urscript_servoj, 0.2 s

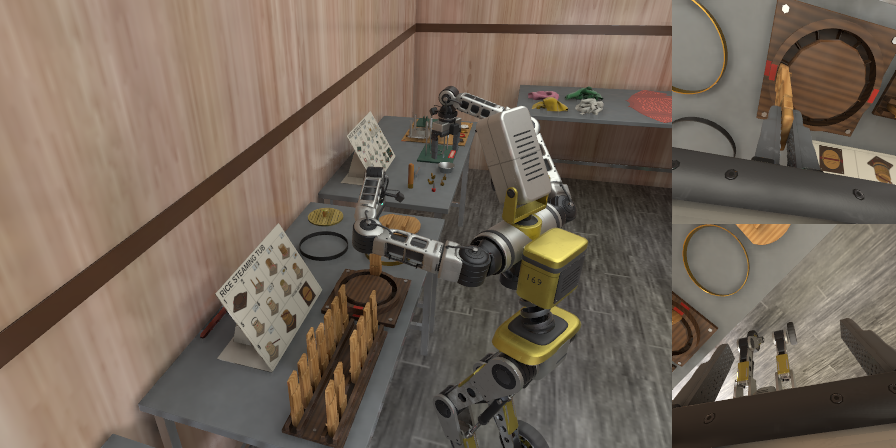R joints 135 23 -123 52 -51 106 -158, 516 -232 402, 0 0 -100, 0 -100 0, 110. L joints 98 31 -84 83 -84 102 83, 499 149 219, 0 1 -100, -51 86 1, 8. Torso joints 387. Base. Camera -597 1200 1117, 68 -54 -50, -64 -77 -4
servoj([2.3529, 0.3961, -2.1537, 0.9024, -0.8815, 1.8484, -2.7521]) # right
rq_move(0) # right
servoj([1.7157, 0.5439, -1.4627, 1.4408, -1.4701, 1.7740, 1.4460]) # left
rq_move(236) # left
set_torso([0.387])
set_base([0.000, 0.000, 0.0000])

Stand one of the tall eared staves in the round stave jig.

servoj([1.7069, 0.5471, -1.4660, 1.4468, -1.4755, 1.7640, 1.4478]) # left
rq_move(255) # left
